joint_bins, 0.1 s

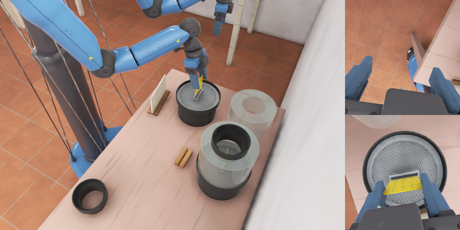R joints -42 18 88 -12 -97 50, 479 81 994, 25 -5 -97, -18 -98 1, 57. L joints 27 17 98 0 -115 -27, 478 418 1038, 0 0 -100, 0 -100 0, 94. Torso joints 831. Base. Camera 634 -689 1728, -21 60 -77, 94 33 0

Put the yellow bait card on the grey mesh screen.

130 125 131 131 131 128 119 128 128 128 128 128 128 255 128 128 128 128
